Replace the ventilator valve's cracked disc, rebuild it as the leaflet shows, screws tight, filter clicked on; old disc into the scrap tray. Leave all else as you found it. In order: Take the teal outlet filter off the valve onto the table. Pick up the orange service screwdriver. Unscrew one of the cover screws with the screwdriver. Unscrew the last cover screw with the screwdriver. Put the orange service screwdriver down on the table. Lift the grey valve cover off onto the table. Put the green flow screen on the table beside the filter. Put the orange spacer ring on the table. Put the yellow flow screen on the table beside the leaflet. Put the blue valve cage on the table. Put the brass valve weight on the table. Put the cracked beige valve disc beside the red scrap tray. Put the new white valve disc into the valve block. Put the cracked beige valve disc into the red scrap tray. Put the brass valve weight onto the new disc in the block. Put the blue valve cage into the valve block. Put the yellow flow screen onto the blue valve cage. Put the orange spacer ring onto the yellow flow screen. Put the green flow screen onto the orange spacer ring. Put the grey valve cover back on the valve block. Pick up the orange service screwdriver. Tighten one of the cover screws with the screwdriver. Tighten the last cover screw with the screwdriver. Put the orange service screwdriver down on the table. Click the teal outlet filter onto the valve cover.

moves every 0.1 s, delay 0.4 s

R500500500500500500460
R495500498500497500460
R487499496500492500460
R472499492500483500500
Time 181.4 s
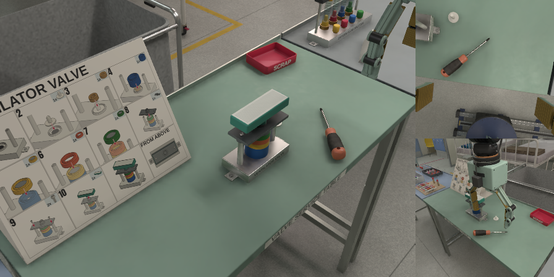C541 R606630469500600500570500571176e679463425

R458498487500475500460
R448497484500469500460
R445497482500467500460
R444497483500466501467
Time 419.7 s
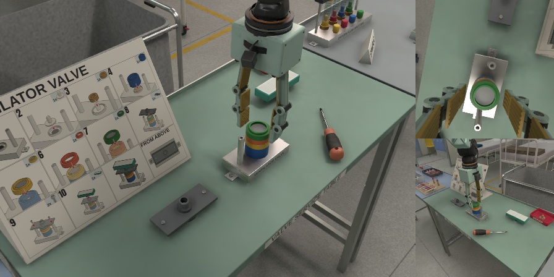C541 R532656445500600500423500564074e626505417

R475489476500502500500
R467499468500502500500
R462510464500502500500
R462515462500502500500
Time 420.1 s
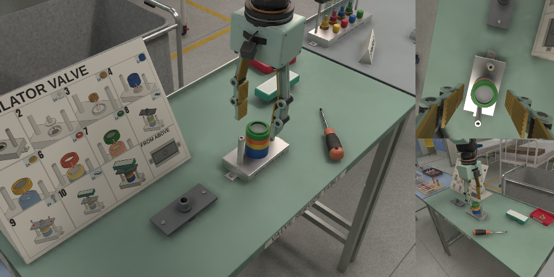C541 R530649442500600500424500565082e628503415

R463517462500503501500
R462519463500503501500
R462520464
R463519465499502501500
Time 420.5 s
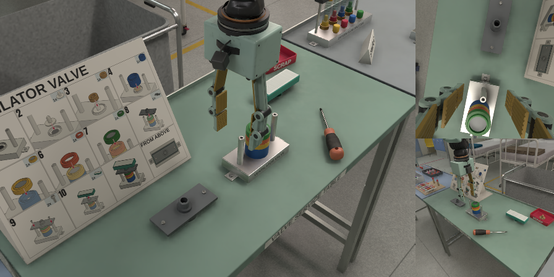C541 R516650428501600500426501567082e619513407

R467518468499502502500
R472515473500502502500
R480511480
R487507488
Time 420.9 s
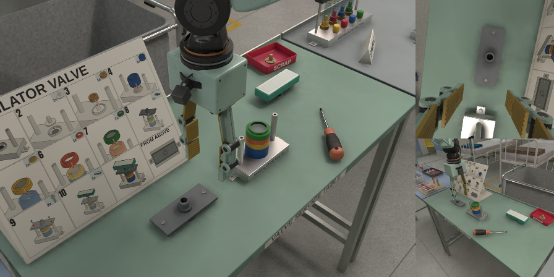C541 R500658413502600500428501570082e608530399

R494503495499500502500
hold
hold
hold
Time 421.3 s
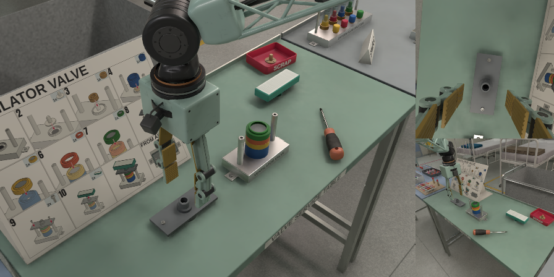C541 R492662404502600501430501571082e602541394

hold
hold
R500506500
R501514500
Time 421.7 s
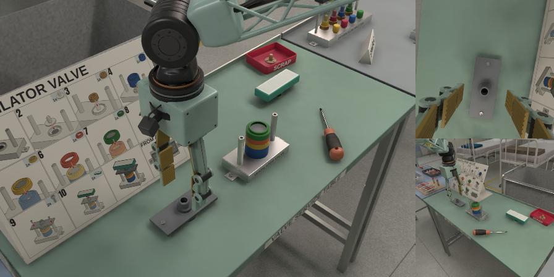C541 R491662404500600500430500571082e602540394

R501524500
R500528500
R500524500
R500516500
R500506500
